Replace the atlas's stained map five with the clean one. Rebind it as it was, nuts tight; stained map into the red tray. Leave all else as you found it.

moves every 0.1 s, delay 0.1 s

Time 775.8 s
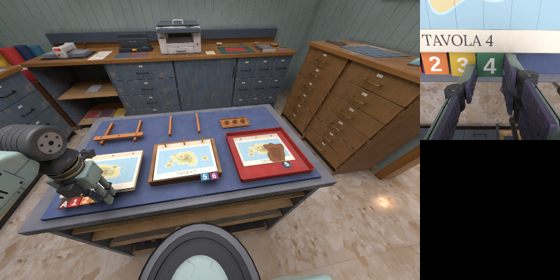C545 R414610294500600500599500515030e416561205

hold
hold
hold
R501501500500500500500
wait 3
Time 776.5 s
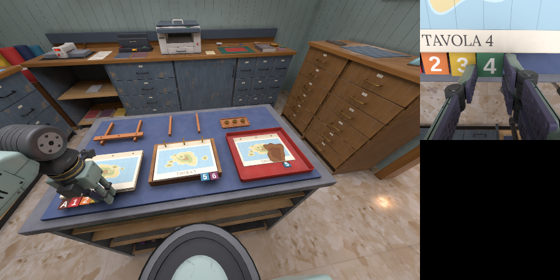C545 R414610294500600500599500515029e416561205

R500492500
R501482500
R504471501
R508465502
R517465504
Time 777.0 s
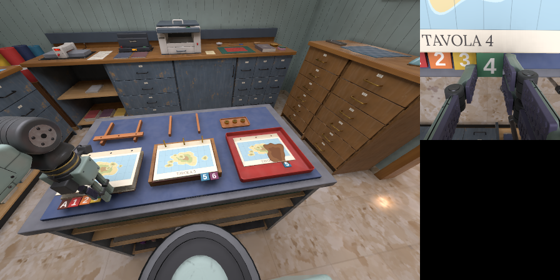C545 R415604294500600500599500515029e417558205

R527471506
R540481508
R547492510
R552498511
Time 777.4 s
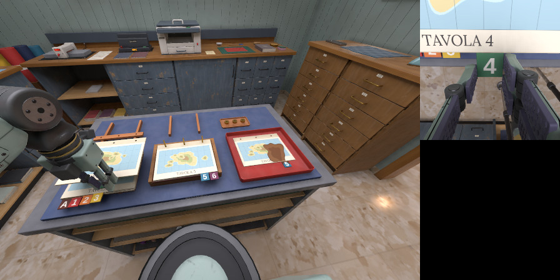C545 R425592297500600500599500515029e418550208

R552500511
R553500511
R554500511e491496532
R554500511501499499500e491497537
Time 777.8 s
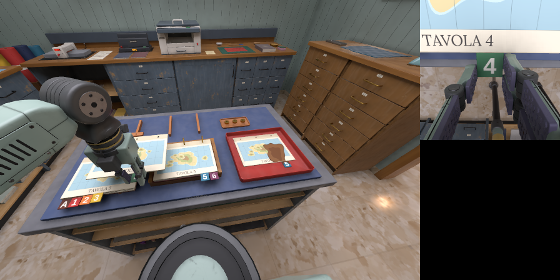C545 R446592301499600500599501515029e417543216

R552500511e491499542
R552500511e493498548
R552501511e492505556
R548502511e496504556
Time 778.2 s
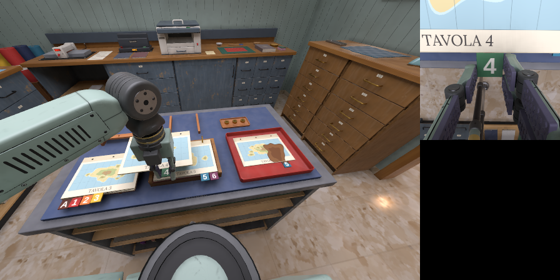C545 R468592305500600500599500516029e414542234

R541505509e499506552
R529508506e500506537
R515511503
R506508501
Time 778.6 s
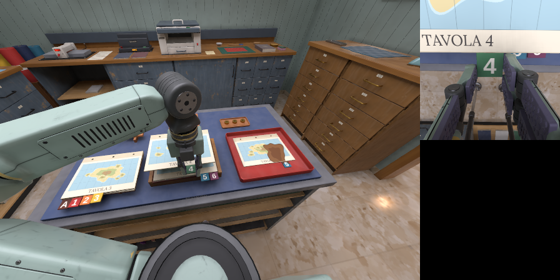C545 R485594308500600500599500516029e413543254

hold
hold
hold
R499502500
R499506500
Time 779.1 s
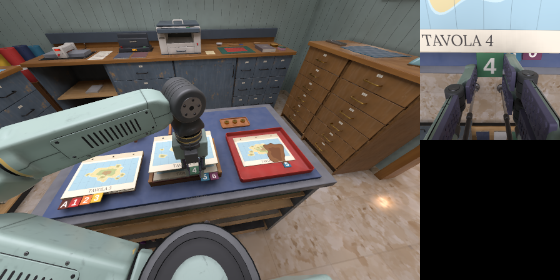C545 R487596309501600500599499516029e413544256

R500508500
R500509500
R500509500
R500509500
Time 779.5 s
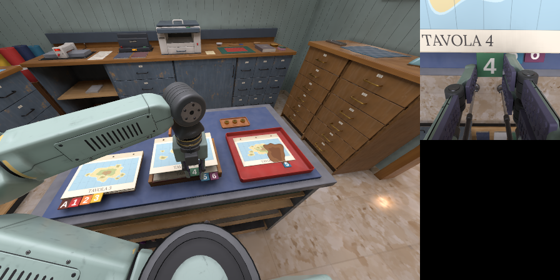C545 R486599309501600500599499516029e413545256

R500506500
R500504501
hold
hold
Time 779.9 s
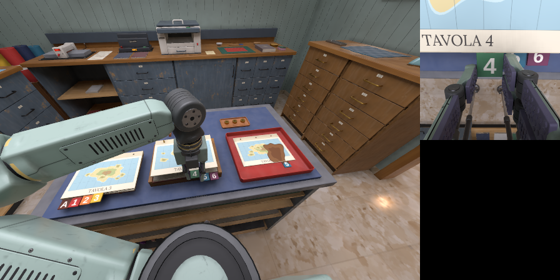C545 R486602309501600500599499516029e413546256

hold
R500505500
R500511499
R500514499
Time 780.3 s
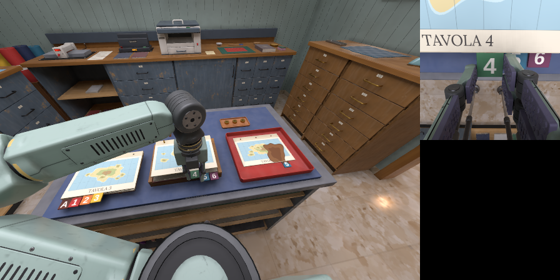C545 R486604309501600500599499516029e412546256

R500513500
R500508500
hold
hold
